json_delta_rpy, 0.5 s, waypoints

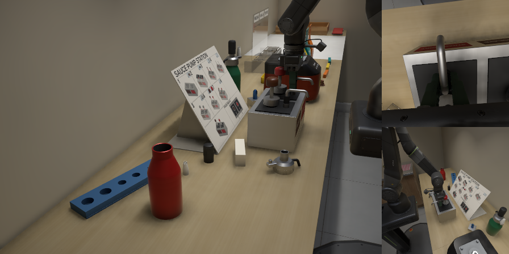R 364 -124 157, -4 0 -100, 4 100 0, 16. Base. Camera 244 1118 540, 35 -85 -40, -93 -37 -4

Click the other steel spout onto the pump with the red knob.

{"arm": {"position": {"x": -0.1, "y": 0.0, "z": -3.2}, "rotation": {"roll": 0.1, "pitch": 0.1, "yaw": 0.1}, "grip": 0.27}}
